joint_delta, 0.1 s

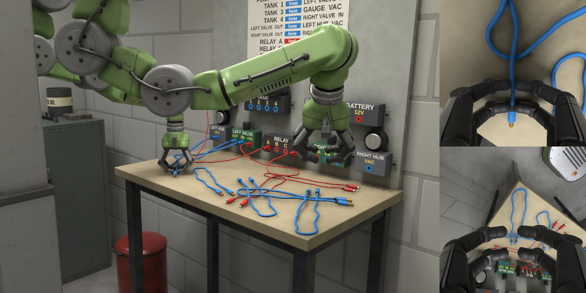R joints 49 -29 81 60 154 136 -37, 407 -417 178, 33 24 -91, -58 82 0, 13, tips 18 -15 130, 18 14 130, -18 15 130, -18 -14 130. L joints 0 -17 80 15 28 -93 163, 489 200 1, 0 0 -100, 72 -69 0, 2, tips 18 9 131, 18 -9 131, -18 -10 130, -18 9 130. Torso joints 820. Base. Camera -357 -888 395, 68 70 -21, 72 -70 0

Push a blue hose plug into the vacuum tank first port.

R500500500500500500500501t500500500i500501500m500500500r500499500 L499494516500505487506498t500491494i500515491m500513493r500487493 B500500500
